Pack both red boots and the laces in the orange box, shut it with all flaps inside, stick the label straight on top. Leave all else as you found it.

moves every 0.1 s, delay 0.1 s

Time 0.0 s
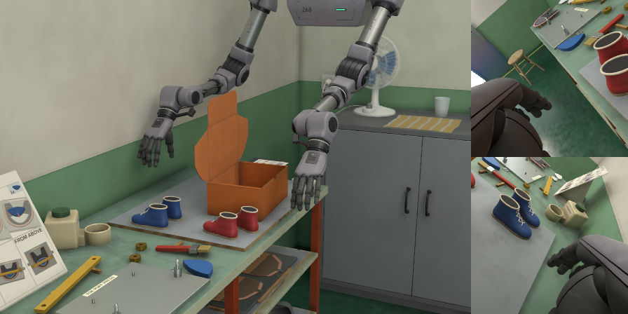C515 R435635755500600500455500410096t515488623i526605624m505606625r484606622l460602603e497573838 L546641667500600500544500590096t515512623i526395624m505394625r484394622l460398603e593566755

hold
R504501507500504498500t500503501i500497501m500496500r500496500l501497501 L502500493503499501500
R510503517500511494500t500507501i499493501m500493500r501493500l501495503 L506500481508499502500
R514504524501515491500t500510501i499490501m500490500r501490500l502493503 L511495471510498503500
R515504526501517491500t500511500i499490500m500489500r501490500l501494503 L515489468510497504500
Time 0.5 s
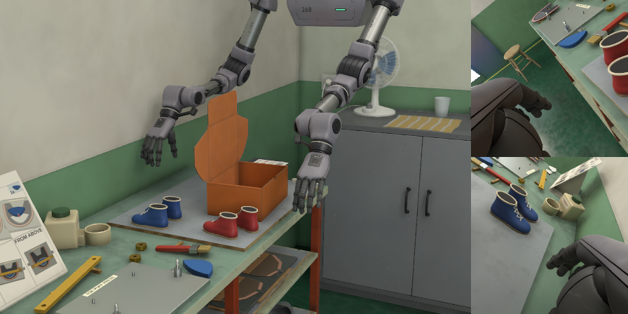C515 R438636760506600500447503416092t515493624i525600626m505601625r484601622l461598605e498573841 L548641662498600507544494590096t515512623i526395624m505394625r484394622l460398603e593563750

R514504527501517491500t500510500i499490500m500489500r501490500l501495502 L515481469
R515505528501517491500t500510500i499490500m500489500r501490500l501494502 L513472469499500501500
R514504527502517492500t500511500i499490500m500489500r501489500l502492502 L510468473495502499500
R515504528502518492500t500512500i499490500m500489500r501489500l502491501 L508466476492502497500
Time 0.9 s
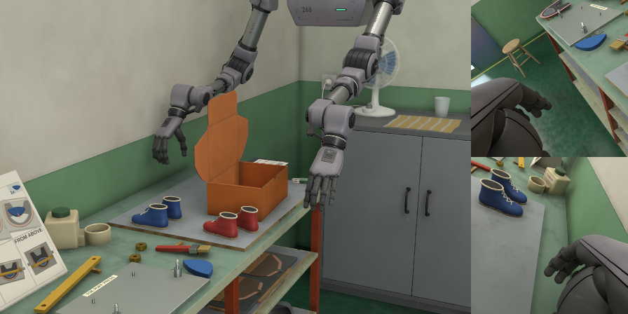C515 R444637769517599498430511429069t515504624i524588626m505589625r485589622l463591608e501573852 L553634651495599513542491590096t515512623i526395624m505394625r484394622l460398603e595556736

R516504526502518492500t500502500i500500499m500499500r500495500l502492501 L507469480492502496500
R515504526502517492500t500507500i500497500m500498500r500495500l502492500 L503474484493501497500
R515504526502517493500t499500500i500497500m500497500r500498500l500498500 L501483489495501498500
R515504527502518493500t500504500m500495500r500497500l501497500 L500493496
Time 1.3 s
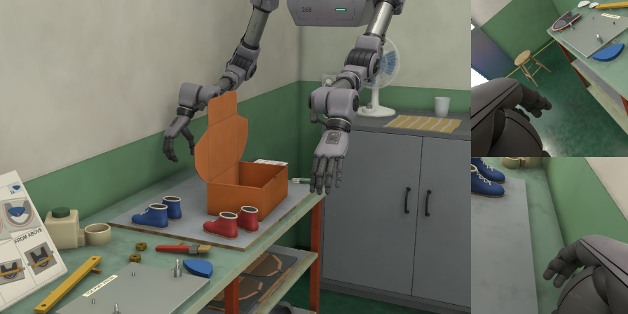C515 R451639781528596495416522450054t515513624i524582625m505582625r486580622l465581609e505571861 L556621641499600502544499590096t515512623i526395624m505394625r484394622l460398603e596556735

R516504528502518493500t500503500m500499500 L501499500
R515503527502518494500t501511498i500495499m500498499
R515503526503518494500t500499500i500499500m500499500
R515503526503518494500t500498500
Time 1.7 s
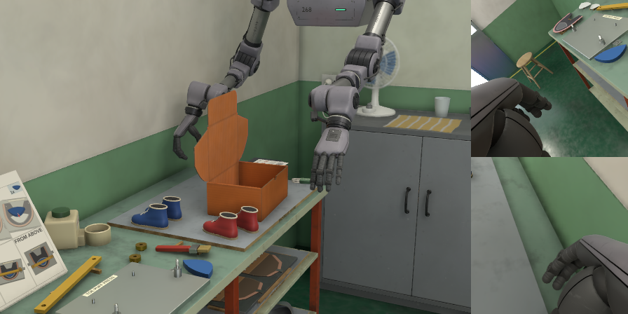C515 R459640794535593489408532478040t515521624i523576625m505577625r487577622l466578609e508568871 L556619640500600500545500589096t515512623i526395624m505394625r484394622l460398603e596556735

R516503526503518494500
R516503526503518495500
R516503526503518495500
R517503527503519495500
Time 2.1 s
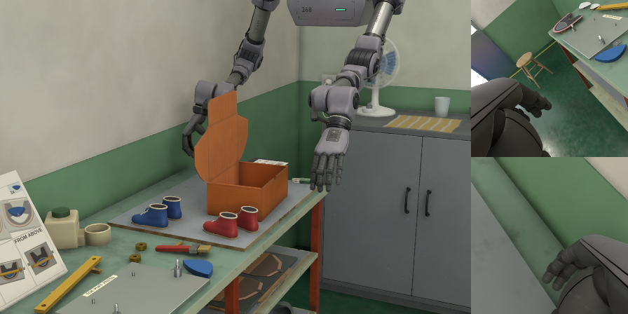C515 R465641803538591483408539501045t515517624i523577626m505577625r487577622l466578609e512565878 L556619640500600500545500590096t515512623i526395624m505394625r484394622l460398603e596556735

R516503526503518495500
R517503526503518496500
R516502526503518496500
R517502526504519496500
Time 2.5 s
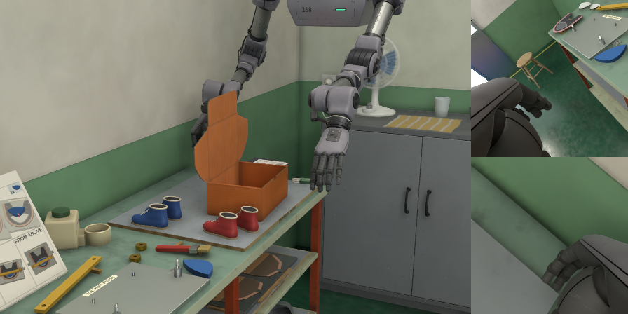C515 R473642815539589476416545530045t515517624i523577626m505577625r487577622l466578609e516561885 L556619640500600500545500590096t515512623i526395624m505394625r484394622l460398603e596556735

R516502526504519496500
R517502525504518496500
R517502525504518496500
R517502525504518497500
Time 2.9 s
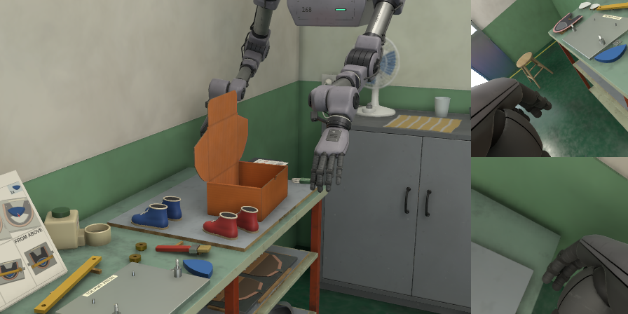C515 R479643825536588471429547552045t515517624i523577626m505577625r487577622l466578609e519557891 L556619640500600500545500590096t515512623i526395624m505394625r484394622l460398603e596556735

R517501525504518497500
R517501525504518497500
R517501524504519497500
R517501524504519497500
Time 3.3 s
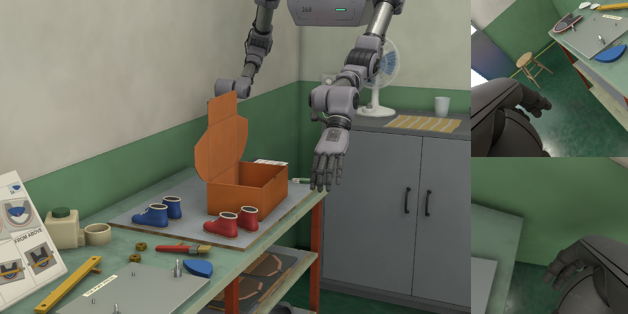C515 R486644836532589466448546572045t515517624i523577626m505577625r487577622l466578609e523552897 L556619640500600500545500590096t515512623i526395624m505394625r484394622l460398603e596556735

R518501525505518497500
R517501524505518498500
R517501523504519498500
R515500523505518498500
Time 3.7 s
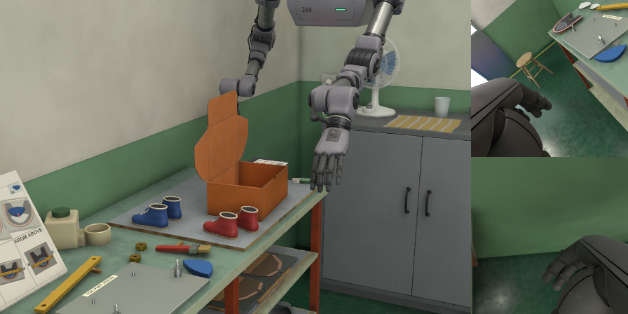C515 R494644847524590464475542587045t515517624i523577626m505577625r487577622l466578609e526548901 L556619640500600500545500590096t515512623i526395624m505394625r484394622l460398603e596556735

R510500518504513499500
R504500508502506500500
hold
hold
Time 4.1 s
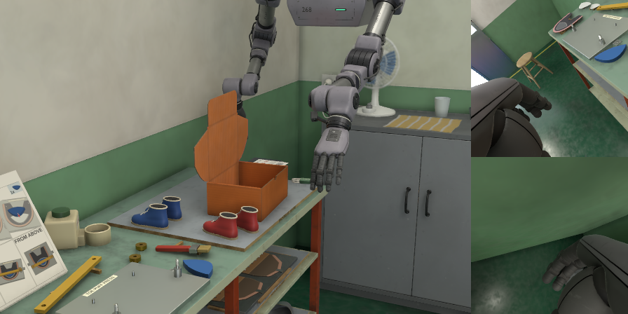C515 R497644853519592465490538592045t515517624i523577626m505577625r487577622l466578609e527544904 L556619640500600500545500590096t515512623i526395624m505394625r484394622l460398603e596556735

hold
B501502499
B503506497
R501500499 B507511494
B511517491
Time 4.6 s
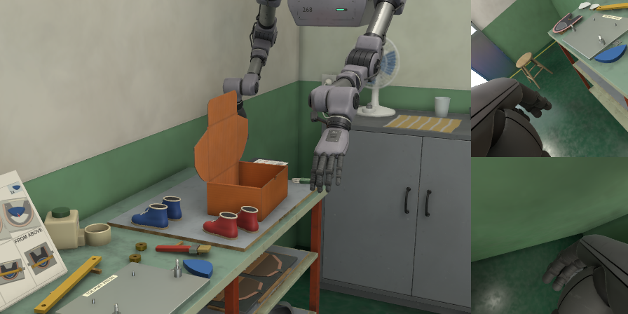C515 R498644853519592465490538592045t515517624i523577626m505577625r487577622l466578609e528544903 L556619640500600500545500589096t515512623i526395624m505394625r484394622l460398603e597556734

B514523489
B517529486
B520534483
B523539480
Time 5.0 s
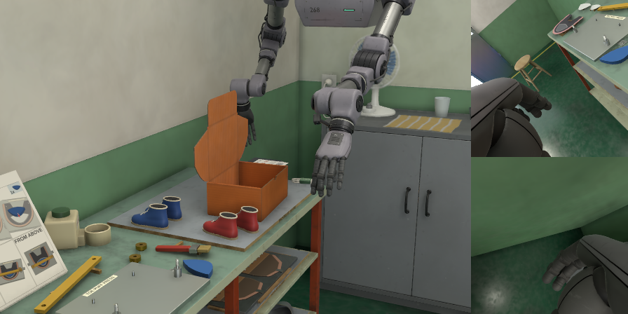C515 R506644845518592464493538592045t515517624i523577626m505577625r487577622l466578609e537544895 L556619630500600500548500588096t515512623i526395624m505394625r484394622l460398603e600556725

B527544478
B529547476
B532551474
L500499499 B533553473
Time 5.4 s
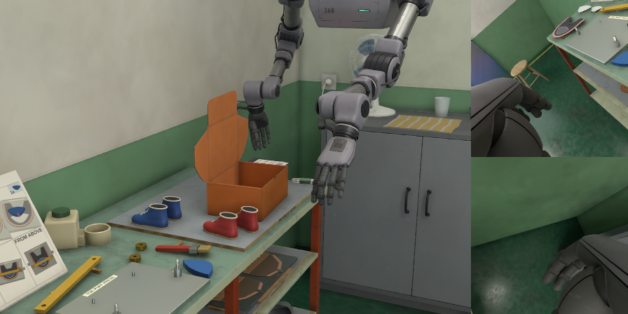C515 R520644831515591463500538593045t515517624i523577626m505577625r487577622l466578609e553544880 L555619613500600500554500584096t515512623i526395624m505394625r484394622l460398603e605556706

B535557471
B536559470
B538562468
B539563468
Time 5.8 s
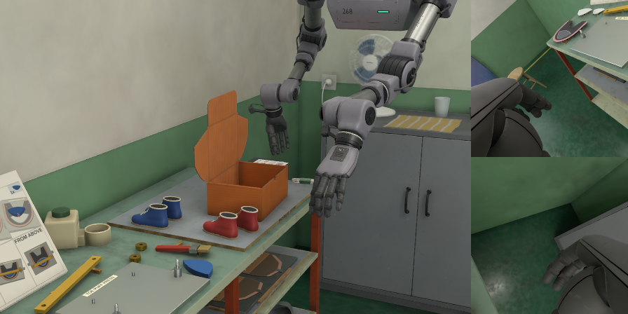C515 R536644812512592462508538592045t515517624i523577626m505577625r487577622l466578609e573544859 L552619592500600500561500579096t515512623i526395624m505394625r484394622l460398603e609556681

B539563468
B539562468
B538561468
B538562468
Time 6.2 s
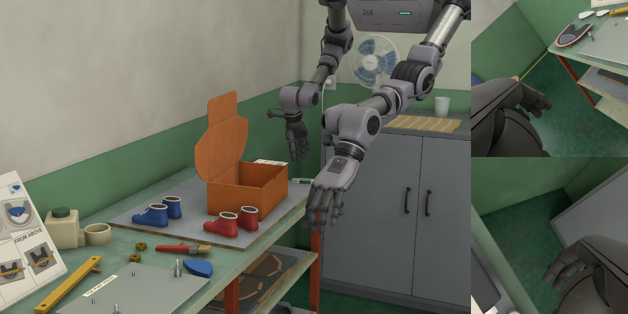C515 R552644789508592461517538591045t515517624i523577626m505577625r487577622l466578609e593544832 L547619569500600500569500573096t515512623i526395624m505394625r484394622l460398603e612556652

B538561469
B537559470
B534556472
B533555472
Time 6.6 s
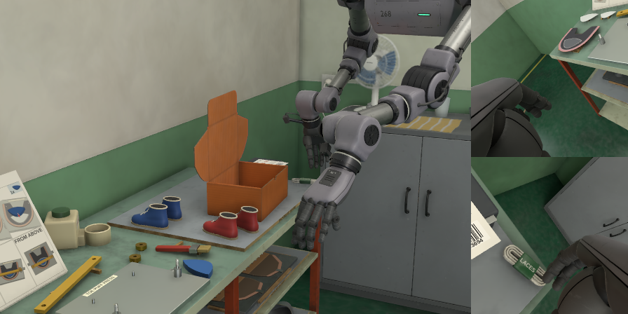C515 R565644767504592460525538589045t515517624i523577626m505577625r487577622l466578609e610544805 L539619547500600500575500566096t515512623i526395624m505394625r484394622l460398603e613556624

B531550474
B529547476
B526543478
B523538481
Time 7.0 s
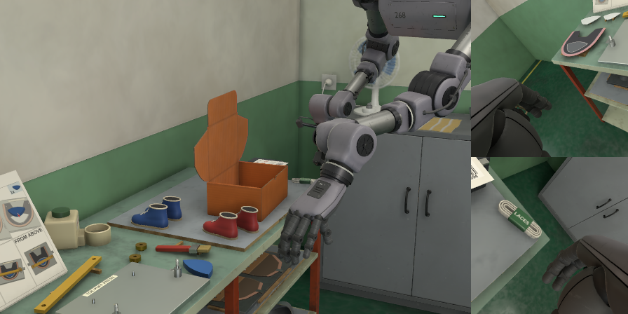C515 R574644747502592460531538587045t515517624i523577626m505577625r487577622l466578609e622544781 L532619530500600500580500560096t515512623i526395624m505394625r484394622l460398603e611556600

B520533483
B517528486
B514523488
B510517491
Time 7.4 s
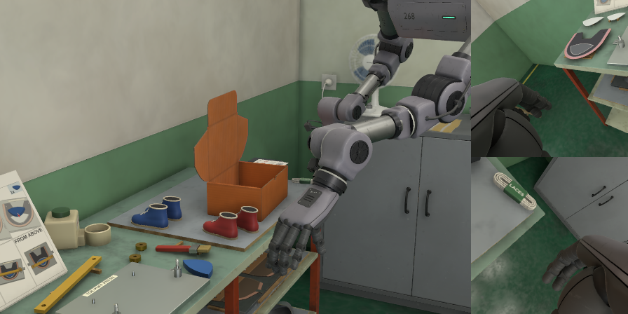C515 R579644734500592460536538585045t515517624i523577626m505577625r487577622l466578609e629544765 L527619519500600500582500557096t515512623i526395624m505394625r484394622l460398603e608556584

B506511494
B503506498
hold
hold
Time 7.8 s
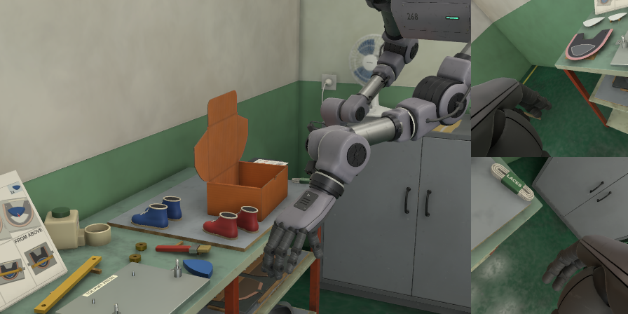C515 R581644730499592460537538585045t515517624i523577626m505577625r487577622l466578609e632544759 L525619516500600500583500555096t515512623i526395624m505394625r484394622l460398603e607556579

hold
hold
hold
R493500512503498500500
R486499525507496501500
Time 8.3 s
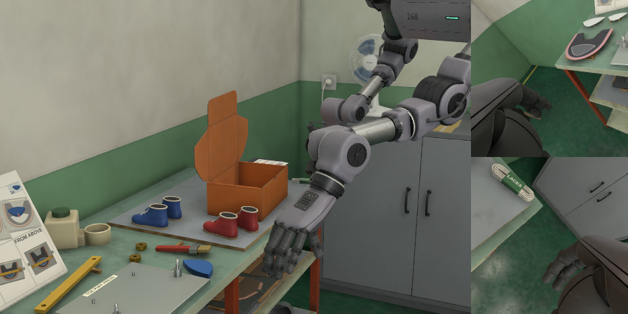C515 R581644730499592460537538585045t515517624i523577626m505577625r487577622l466578609e632544759 L525619516500600500583500555096t515512623i526395624m505394625r484394622l460398603e608556579

R480498537510494502500
R479498541512493501500
R476498545513493501500
R474498546513493501500
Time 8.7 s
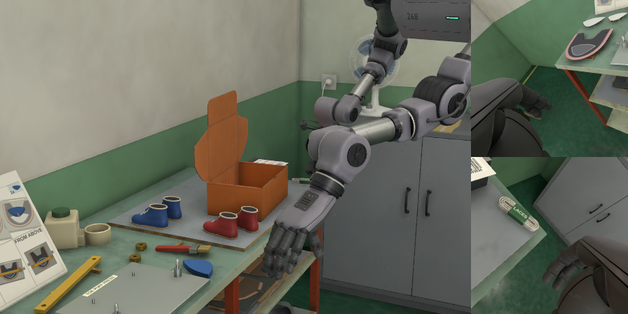C515 R574644744500596472529527592045t515517624i523577626m505577625r487577622l466578609e623541765 L525619516500600500583500555096t515512623i526395624m505394625r484394622l460398603e608556579

R475497547513493501500
R475497547512494501500
R476500546512494501500
R478505542511495501500
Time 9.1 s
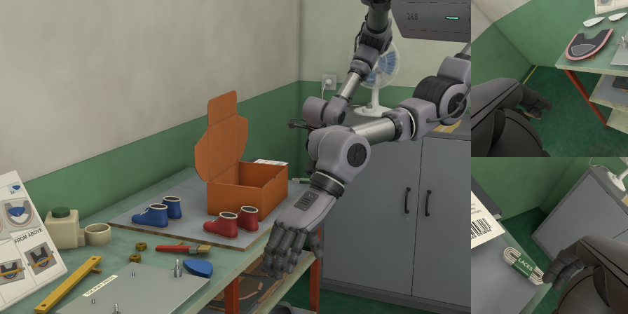C515 R564643762501599488521512597045t515517624i523577626m505577625r487577622l466578609e612537770 L525619516500600500583500555096t515512623i526395624m505394625r484394622l460398603e608556579

R487517527507497501500
R495526511
R501521501
hold
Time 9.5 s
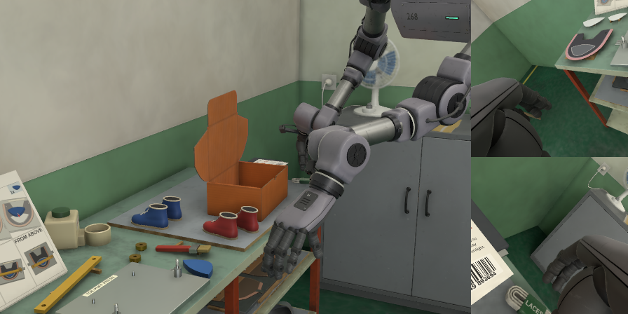C515 R556647777501600500515500599045t515517624i523577626m505577625r487577622l466578609e609544766 L525619517500600500583500555096t515512623i526395624m505394625r484394622l460398603e607556579

hold
hold
R505507503500501500500
R509514506500502500500
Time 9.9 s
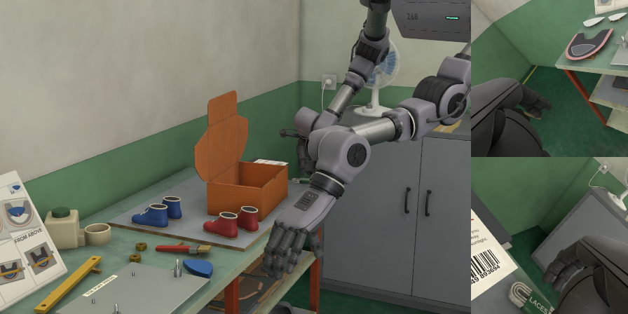C515 R557651777500600500515500599045t515517624i523577626m505577625r487577622l466578609e610546765 L525619516500600500583500555096t515512623i526395624m505394625r484394622l460398603e608556579

R507519505500502501500
R503521502
R500519499
R500516499
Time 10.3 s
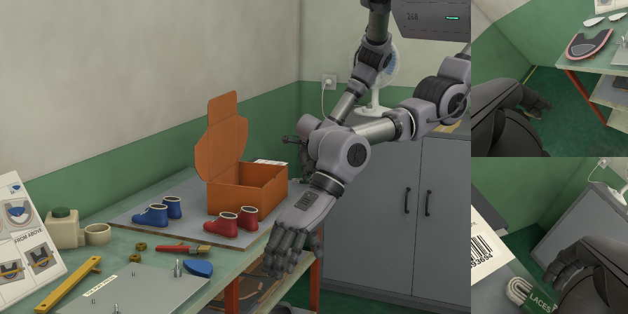C515 R559658779500600500517500599045t515517624i523577626m505577625r487577622l466578609e612551760 L525619516500600500583500555096t515512623i526395624m505394625r484394622l460398603e608556579

R500509500
hold
hold
Rt501501501
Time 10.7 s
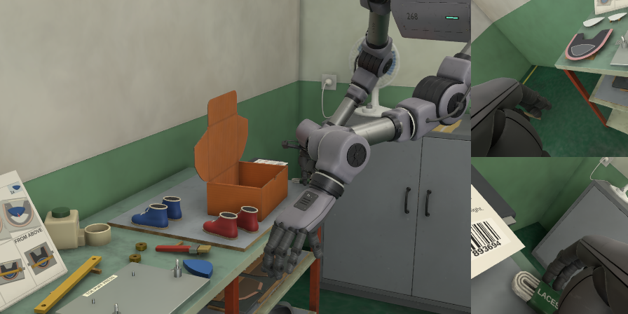C515 R559662779499600500517501599045t514516624i523577626m505577625r487577622l466578609e611554757 L525619517500600500583500555096t515512623i526395624m505394625r484394622l460398603e608556579

Ri500498500m500498500r500498500l500498500
Rt501505501i499494500m500495500r500495500l501495500
R501504499t501508500i499491500m500492500r501491500l502492500
Rt501511500i499490500m500490500r501490500l502491500
Rt501512500i499494500m500495500r500495500
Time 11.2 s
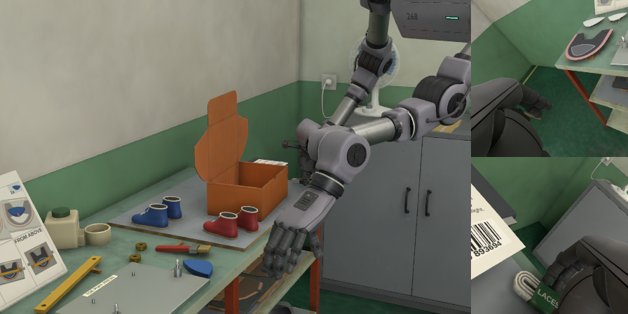C515 R558662779499600499517501599039t514518625i523571626m505572625r487572622l467573609e611554757 L525619517500600500583500555096t515512623i526395624m505394625r484394622l460398603e608556579

Rt502513500i499494500m500495500r500495500l501495500
Rt502504499i500497499m500499499r501494500l501494500
Rt503511497i499493498m500495499r501491500l502492500
Rt503519496i499490498m500494499r501493500l501493500
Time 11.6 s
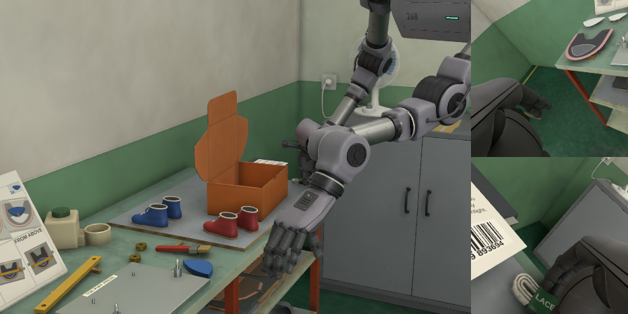C515 R558661779499600498517502599029t513520625i522564625m505565625r488562622l469563609e611554758 L525619516500600500583500555096t515512623i526395624m505394625r484394622l460398603e608556579

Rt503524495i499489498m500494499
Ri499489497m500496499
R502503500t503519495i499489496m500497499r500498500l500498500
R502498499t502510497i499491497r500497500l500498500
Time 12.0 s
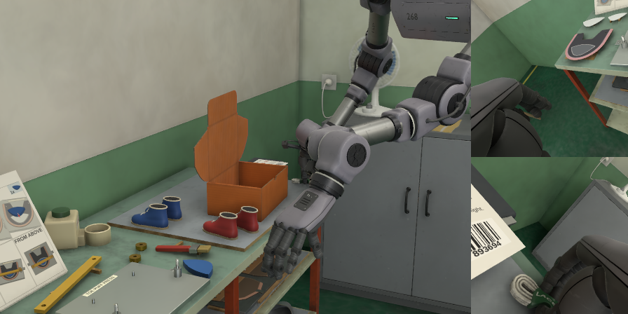C515 R559662779499600499517501599012t515533623i522560625m505559624r488557622l470558609e611554757 L525619517500600500583500555096t515512623i526395624m505394625r484394622l460398603e607556579

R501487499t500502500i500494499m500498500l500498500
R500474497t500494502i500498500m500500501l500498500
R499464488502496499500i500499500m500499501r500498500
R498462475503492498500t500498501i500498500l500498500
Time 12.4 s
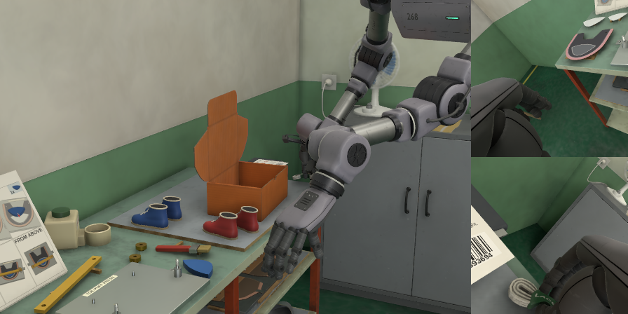C515 R559654778499600501516500599012t515532623i521558625m505559625r489554622l470555609e612550761 L525619517500600500583500555096t515512623i526395624m505394625r484394622l460398603e608556579

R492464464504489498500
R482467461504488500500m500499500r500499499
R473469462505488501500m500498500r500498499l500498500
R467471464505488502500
